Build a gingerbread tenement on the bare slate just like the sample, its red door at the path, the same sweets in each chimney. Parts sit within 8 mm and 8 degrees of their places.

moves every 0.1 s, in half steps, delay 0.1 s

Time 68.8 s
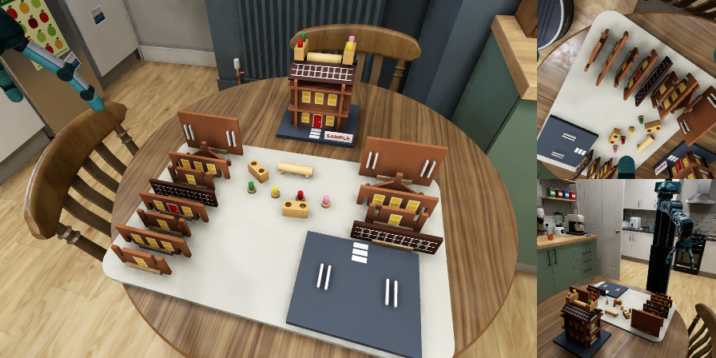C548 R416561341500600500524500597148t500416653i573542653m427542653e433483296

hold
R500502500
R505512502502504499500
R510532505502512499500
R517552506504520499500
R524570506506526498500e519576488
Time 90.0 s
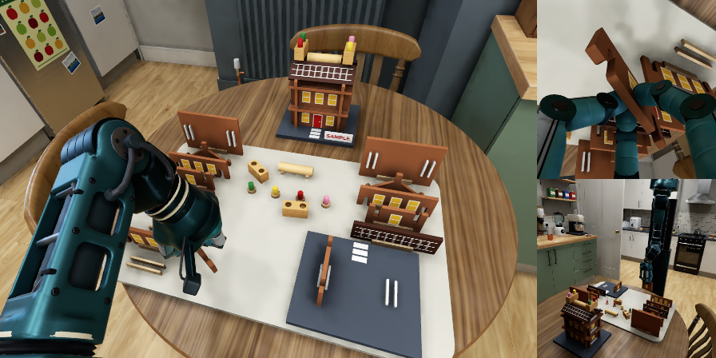C548 R467613321485594531409475533001t500494649i513507653m495503651e457557243

R564488485522566518500
R563488486522566517500
R561490488522566517500
R559490489522566517500
R557492489520568517500
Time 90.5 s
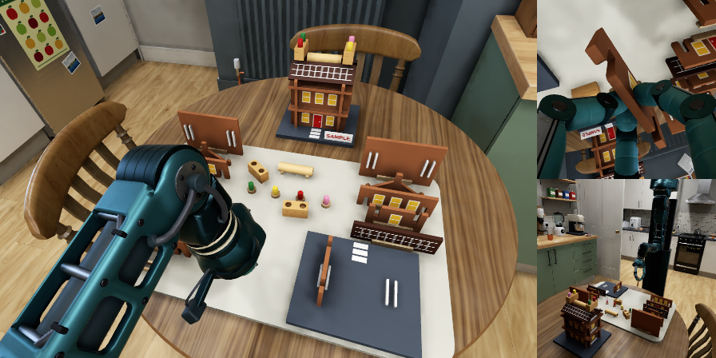C548 R484609318496583556448450569001t500494649i513507653m495503651e450556237

R555494488520568517500
R555494490517568516500
R553494490517568516500
R554496492517568516500
R552498491518568518500
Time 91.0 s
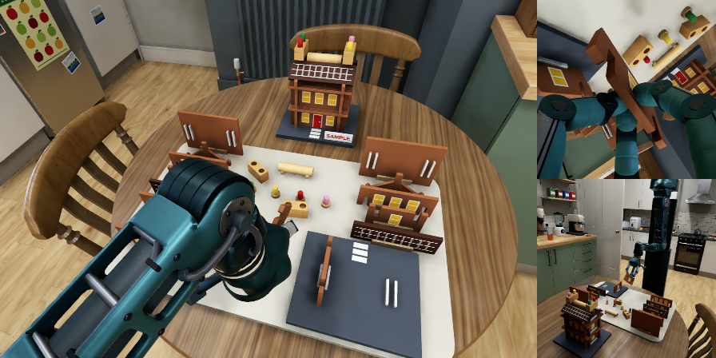C548 R499607315523573564503433575001t500494649i513508653m495503651e447556239

R550498493518568518500
R550498493517568516500
R550498493515568516500
R550500492516568518500
R548502494516568518500
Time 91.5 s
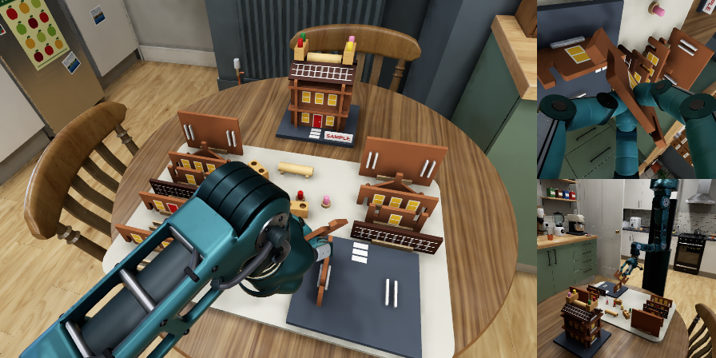C548 R513606313549569553552428546001t500494649i513508653m495503651e448557244

R546504495516568518500
R546504495516568520500
R546506495514568521500
R546508495514568521500
R544510495516568520500
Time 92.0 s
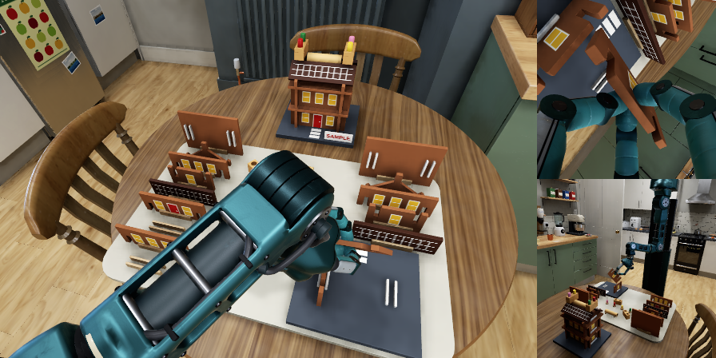C548 R526608311562574528577437495001t500494649i513508653m495503651e454558251

R543512496517568522500
R541514496517566522500
R541516496517566522500
R538522495518566524500
R536526496518566524500
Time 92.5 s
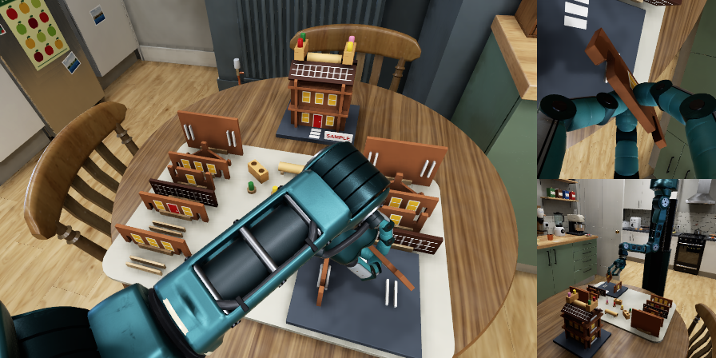C548 R537612309555583502568457441001t500494649i513508653m495503651e464558258

R532532497518564524500
R524536497517556522500
R518538497516548520500
R512534497513538515500
R506528498509528510500
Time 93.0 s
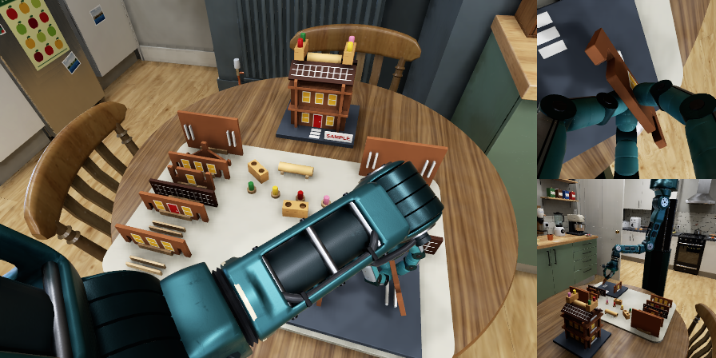C548 R544621308534594491533479408001t500494649i513508653m495503651e474556263

R502516499506514505500
hold
hold
R498500501
R498500501499500498500
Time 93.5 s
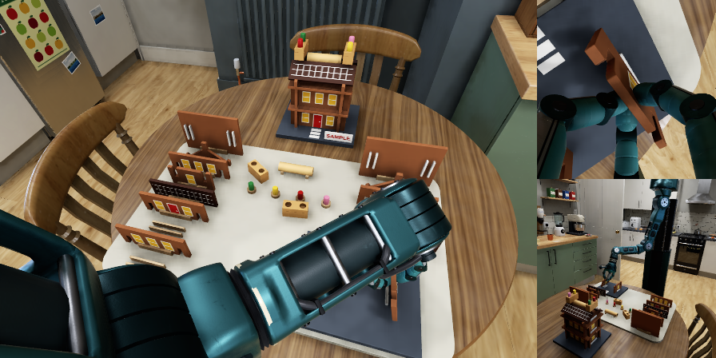C548 R545624308528595491521485403001t500494649i513508653m495503651e476555263

R498504501497504497500
R498506501495506497500
R498510501495506497500
R498510501
R496512501500500500500
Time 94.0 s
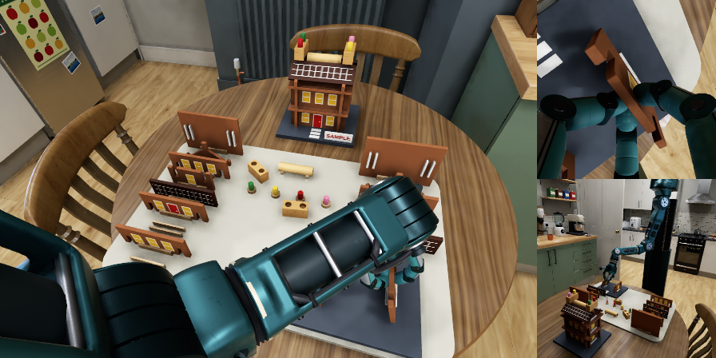C548 R544626308530595488518482403001t500494649i513508653m495503651e475555264

R496512501501500504500
R506508498505500515500
R515504495509500529500
R519504494511500536500
R519504494511500536500
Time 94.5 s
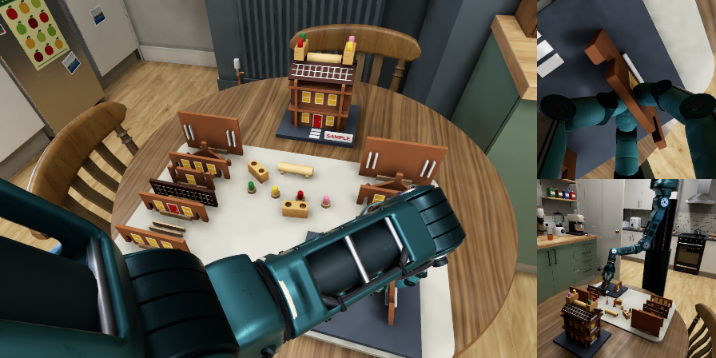C548 R546628308517598492520488403001t500494649i513508653m495503651e480554266

R513502496507500523500t500525482i460477463
hold
Ri460477462
R498500499500500500500
hold
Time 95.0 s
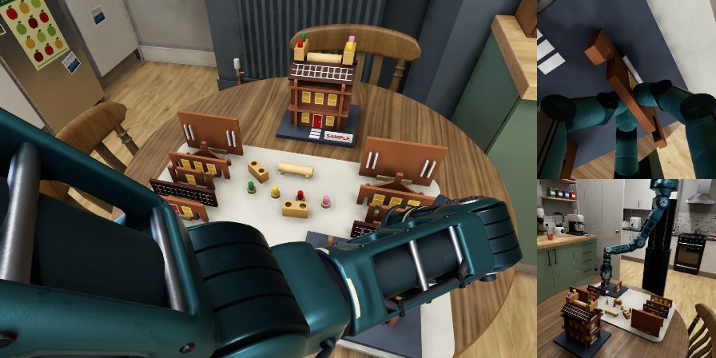C548 R547629307504600495521495402001t500494649i513508653m495503651e491550268

hold
Rt500524482i460477463m534480465
Rt500516489i468481475m526485477
Rt500500498i487492491m506496493
Rt500488503i502501499m491505501
Rt500486504i504502500m488507502
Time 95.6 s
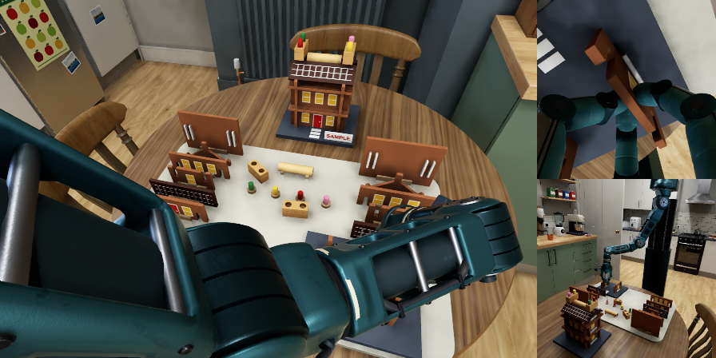C548 R547629307504600496521495402003t500492649i514508652m494504650e491550267

Rt500486505m488507503
Rt500494502i503502500m491505502
Rt500499500i501501500m498501500
Ri501501500m499500500
R500488500
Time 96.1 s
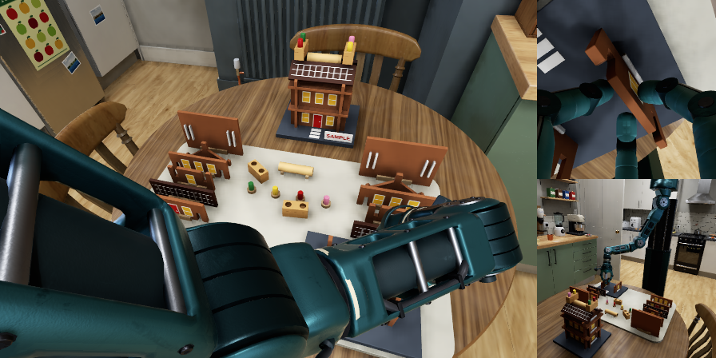C548 R547629307503600496521495402025t500479653i517510652m481511653e491550267

R500474500
R496466501500498500500
R489466505500496500500
R469474515500490500500
R447484526501484502500
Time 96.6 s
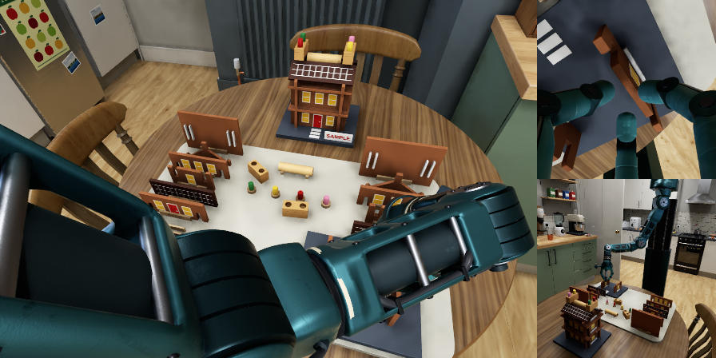C548 R546622307504600496522495403025t500479652i518510652m482511653e489551267

R425492537501478502500
R409496546503474503500
R400500548503472503500
R396500550503470503500
R396500552501470504500
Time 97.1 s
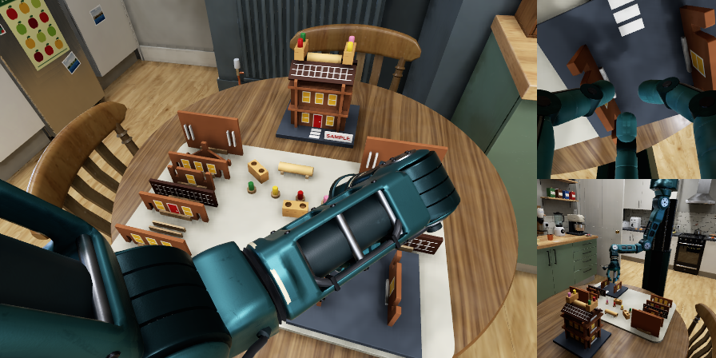C548 R524620318503600498543497410025t500479652i518510652m482511653e475555266

R396500552501472504500
R398500551503474503500
R396500552503476503500
R396500552503478503500
R396500550501482504500
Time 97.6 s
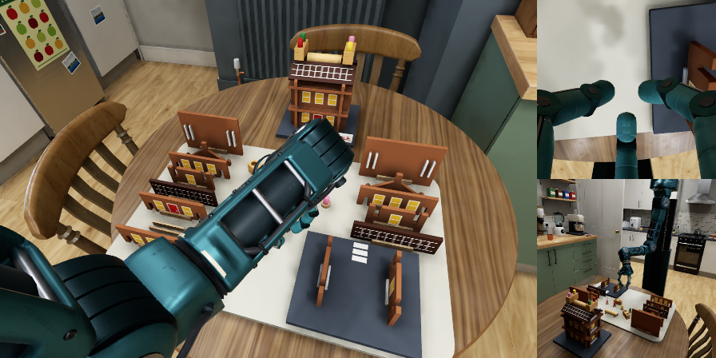C548 R497620332501600500564499423025t500479652i518510652m482511653e467556266

R396502550501490502500
R396502552
R396502552
R396500552
R396500552
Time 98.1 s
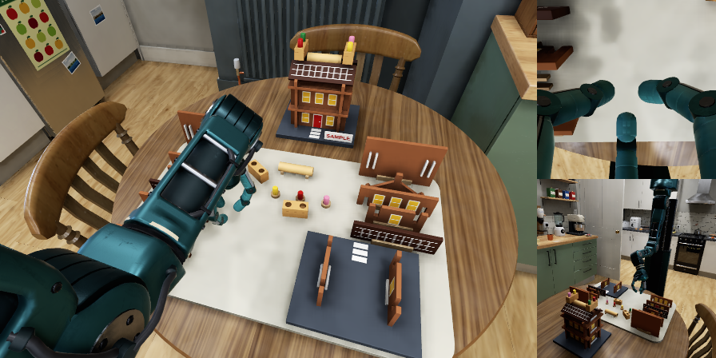C548 R472620344501600499569499427025t500479652i518510652m482511653e463556269

R400502550
R410504548
R420504540
R438504531
R456506521
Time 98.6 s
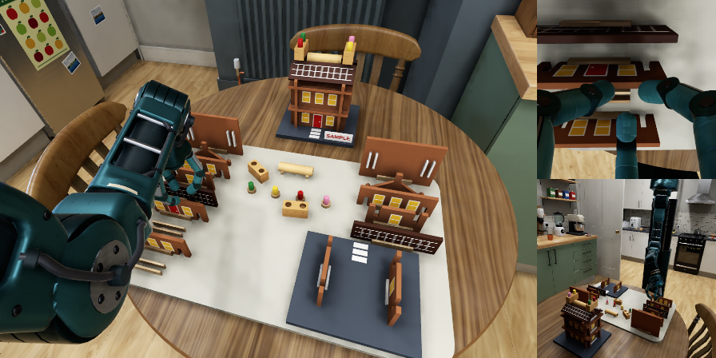C548 R448621356501600499569499427025t500479652i518510652m482511653e458554278

R478504511
hold
hold
hold
hold
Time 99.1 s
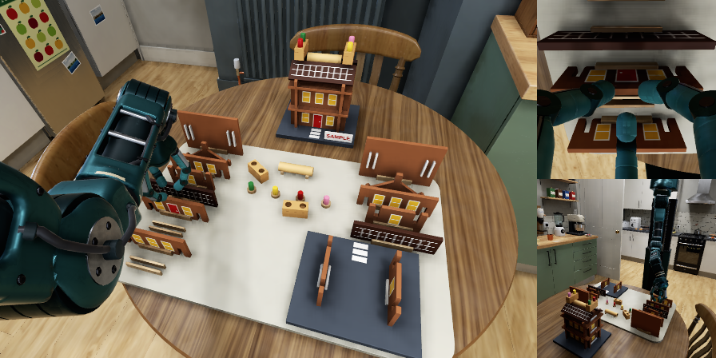C548 R442622359500600500569500427025t500479652i518510652m482511653e456553281

R500514500
R500528500501498502500
R500534500
R501532502t500503500i498499500m503498500
R501528502t500505500i496498500m505497500
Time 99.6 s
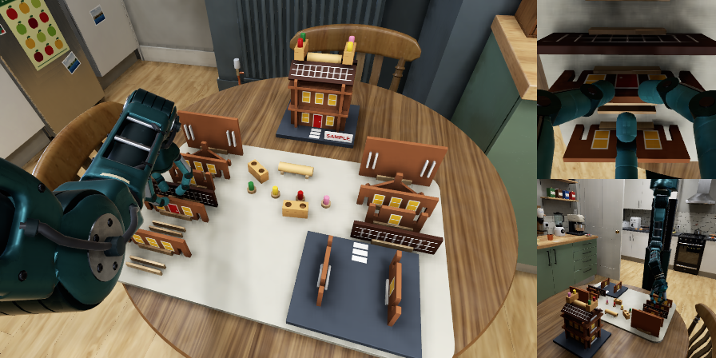C548 R442627359499600500569500428025t500480652i518510652m482511653e456553282

R500522500t500505500
R499512498t500505500i496498500m505497500
R502504499t500505500i496498500m505497500
Rt500505500i496498500m501499500
Rt500506500i495497500
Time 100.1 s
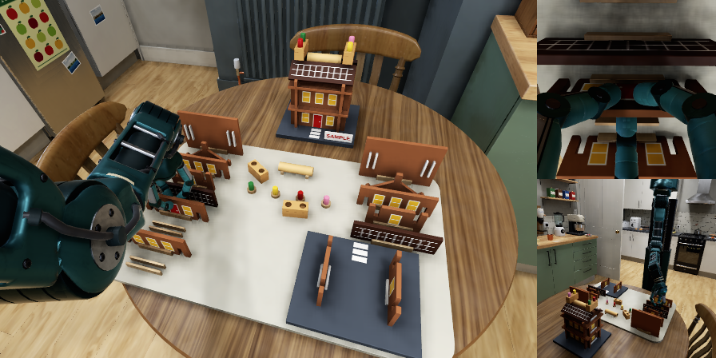C548 R442631359499600500569501428013t500486653i513508653m487508653e456552283

Rt500506500i499500500
Rt500507499
Rt500507496i492495495m511494494
Rt500519488i476486483m527484482
Rt500528478i465480469m539478466
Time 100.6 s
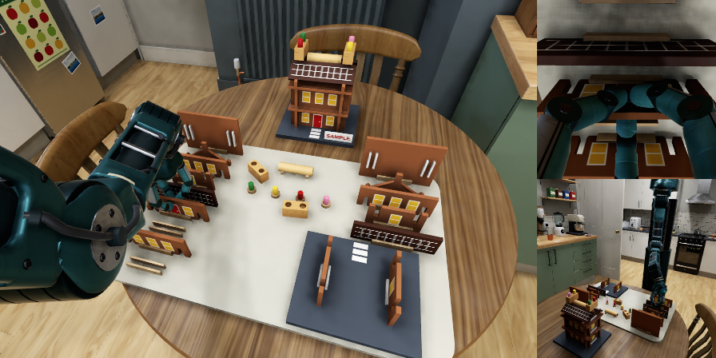C548 R442631359499600500569501428007t500492653i510506652m486508654e456552283

Rt500530476i465480466m541476462
hold
hold
R498486501
R500474500
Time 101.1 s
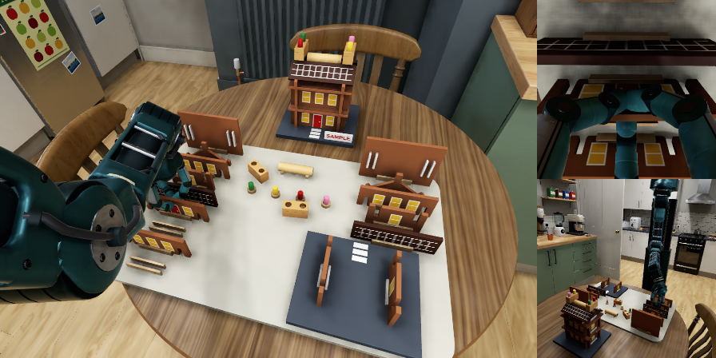C548 R442631359500600500569500428001t500494651i506503650m487508653e456553283

R508466498499502498500
R521466492497502497500
R541466484494502495500
R562468477494502495500
R583470469495502497500
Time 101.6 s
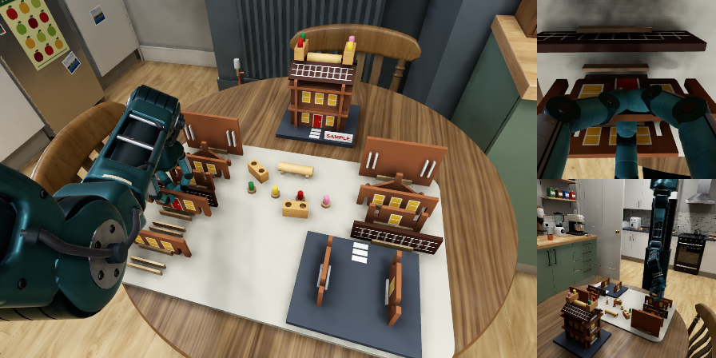C548 R446623357501600499568498427001t500495651i505503650m487508653e457554280

R594470464495500497500
R599472460495500497500
R601474462496500499500
R603478461496500499500
R603480461496500499500
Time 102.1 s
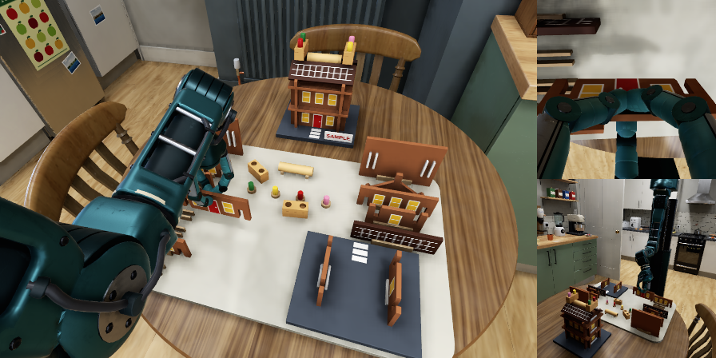C548 R470616348503600495568495427001t500495651i505503650m487508653e463555274

R603482461496500501500
R603482461
R603482459501500502500
R603484461
R603486461501498502500
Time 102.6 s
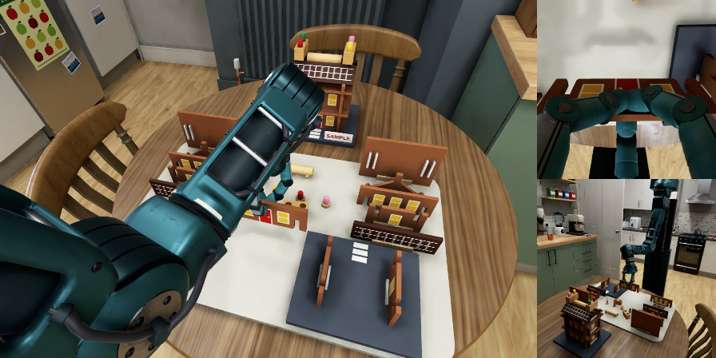C548 R497611337502600494568495427001t500495651i505503650m487508653e471554273

R605488461501498502500
R603490461502500501500
R601494462502500501500
R591498463
R578502468
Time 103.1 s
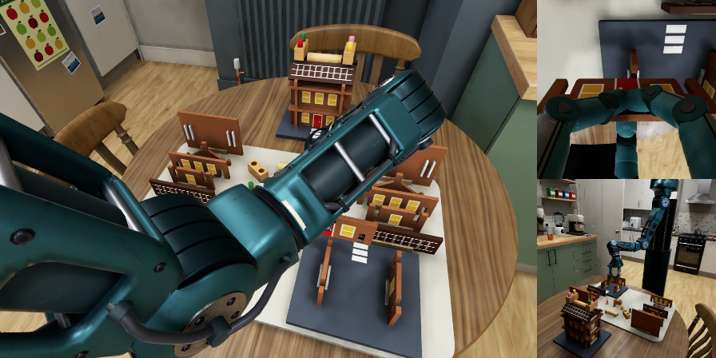C548 R526608326499600497569498427001t500495651i505503650m487508653e488549275

R556508479
R538514487
R517510493
hold
R500500500
